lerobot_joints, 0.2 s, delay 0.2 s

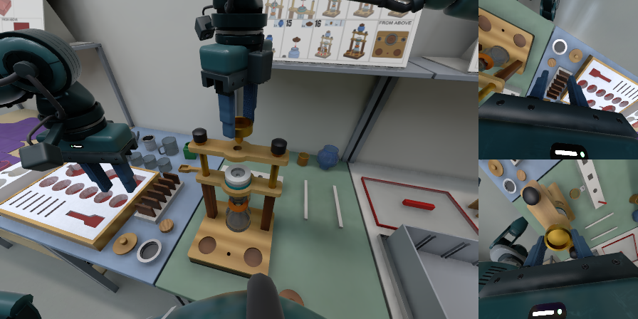R joints 125 7 -93 81 -56 96 15, 400 38 1126, 1 0 -100, 87 -49 1, 49. L joints 119 69 -96 129 -69 100 -114, 323 263 1024, 0 1 -100, -8 100 1, 38. Torso joints 337. Base. Head 6 39. Camera 115 9 1276, 77 8 -63, 10 -99 0
{"right_j1.pos": 125.1, "right_j2.pos": 6.6, "right_j3.pos": -93.2, "right_j4.pos": 80.7, "right_j5.pos": -56.4, "right_j6.pos": 96.1, "right_j7.pos": 14.7, "right_grip.pos": 45, "left_j1.pos": 118.9, "left_j2.pos": 68.9, "left_j3.pos": -95.6, "left_j4.pos": 128.9, "left_j5.pos": -68.7, "left_j6.pos": 100.2, "left_j7.pos": -114.1, "left_grip.pos": 34, "t1.pos": 337.1, "forward.pos": 0.0, "left.pos": 0.0, "turn_left.pos": 0.0, "pan.pos": 6.0, "tilt.pos": 39.1}

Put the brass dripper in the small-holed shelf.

{"right_j1.pos": 125.0, "right_j2.pos": 6.1, "right_j3.pos": -94.7, "right_j4.pos": 80.6, "right_j5.pos": -55.4, "right_j6.pos": 94.9, "right_j7.pos": 14.3, "right_grip.pos": 35, "left_j1.pos": 118.9, "left_j2.pos": 68.9, "left_j3.pos": -95.6, "left_j4.pos": 129.0, "left_j5.pos": -68.7, "left_j6.pos": 100.2, "left_j7.pos": -114.0, "left_grip.pos": 34, "t1.pos": 337.2, "forward.pos": 0.0, "left.pos": 0.0, "turn_left.pos": 0.0, "pan.pos": 5.9, "tilt.pos": 39.1}
